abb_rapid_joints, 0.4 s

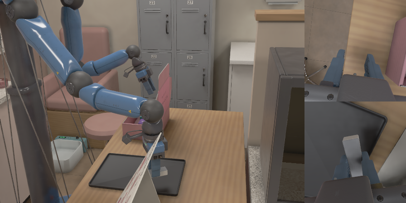R joints 22 40 50 0 -91 -52, 620 -428 69, 0 0 -100, 50 -87 -1, 25. L joints 8 -9 122 4 -89 -8, 456 252 103, 41 -1 -91, -2 -100 0, 40. Torso joints 796. Base. Camera 857 -1396 730, -22 90 -38, 97 22 -3
T_ROB_R: MoveAbsJ [21.6,40.3,50.1,0.2,-90.6,-51.5], vmax, fine, tool0;
T_ROB_R: g_MoveTo 25.4;
T_ROB_L: MoveAbsJ [7.6,-8.9,122.0,3.6,-89.3,-8.1], vmax, fine, tool0;
T_ROB_L: g_MoveTo 39.8;
Set_torso [796.3];
Set_base [0.0,0.0,0.0];

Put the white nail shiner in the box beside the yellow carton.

T_ROB_R: MoveAbsJ [16.5,28.1,73.5,0.2,-101.8,-40.4], vmax, fine, tool0;
T_ROB_R: g_MoveTo 22.6;
Set_base [-0.1,0.1,0.0];
